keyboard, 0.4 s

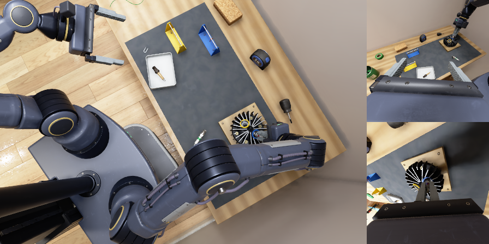R 262 899 90, -29 91 28, 19 34 -92, 9. L -171 671 324, 84 54 2, -3 9 -100, 110. Base. Camera 990, 0 99 15, 100 0 0

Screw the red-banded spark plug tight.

R> q1 z15
